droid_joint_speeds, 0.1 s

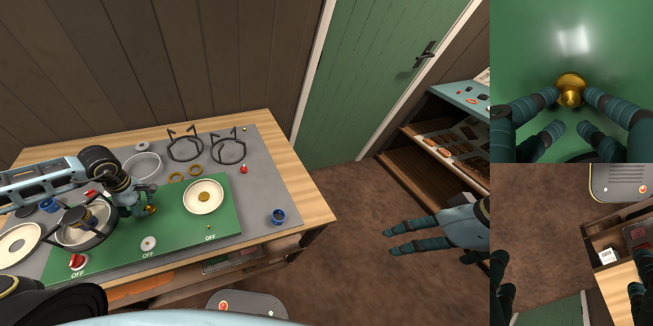R joints 94 107 -84 144 -83 97 127, 274 -348 219, -1 0 -100, 0 100 0, 112, tips 19 -66 131, 19 66 131, -19 66 131, -19 -66 131. L joints 35 89 -57 123 -103 72 -139, 351 368 71, 0 0 -100, -99 -10 0, 22, tips 18 19 131, 19 -19 131, -19 -13 129, -19 13 128. Torso joints 736. Base. Camera 128 9 611, 63 7 -77, 11 -99 0

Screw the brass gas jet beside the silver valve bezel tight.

[0.00, -0.01, 0.00, -0.01, 0.00, 0.00, 0.00, 0.00, 0.000, 0.000, 0.000, 0.000, 0.000, 0.000, 0.000, 0.000, 0.000, 0.000, 0.000, 0.000, -0.06, 0.06, 0.02, 0.15, -0.04, -0.03, 2.26, 0.77, 0.000, 0.000, 0.000, 0.000, 0.000, 0.000, 0.000, -0.018, 0.005, 0.000, 0.020, 0.010, 0.000, 0.000, 0.000, 0.00]
